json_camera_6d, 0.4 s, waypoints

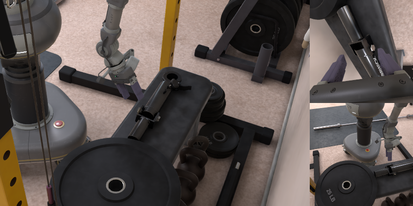R -86 -29 1679, 40 81 43, -68 -5 73, 76. Camera 1632, 7 -73 -68
{"arm": {"position": [-0.086, -0.029, 1.679], "rotation": [-0.612, 0.584, -0.534, -0.682, -0.047, 0.730], "gripper": 0.076}}

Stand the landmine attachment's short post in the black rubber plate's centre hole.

{"arm": {"position": [-0.051, -0.038, 1.730], "rotation": [-0.386, 0.605, -0.696, -0.812, 0.135, 0.568], "gripper": 0.076}}
